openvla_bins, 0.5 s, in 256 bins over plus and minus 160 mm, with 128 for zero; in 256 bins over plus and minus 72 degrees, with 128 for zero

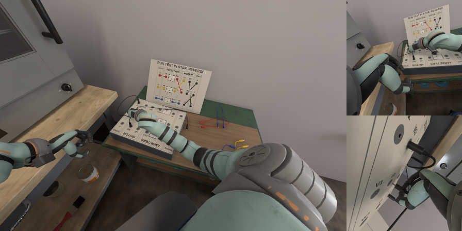R -210 -37 673, 0 -43 90, -100 1 0, 3, tips 16 27 90, 15 48 92, 6 38 53. L -279 107 393, 38 55 74, 17 75 -64, 11, tips 14 -22 90, 14 -57 92, 6 -36 62. Base. Head -36 41. Camera 613, 9 -66 -75

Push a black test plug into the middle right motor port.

131 132 129 128 128 128 0 129 130 127 128 127 127 128 128 128 128 128 128 128 128 128 36 128 128 128 128 128 128 128 128 128 128 128 128 128 128
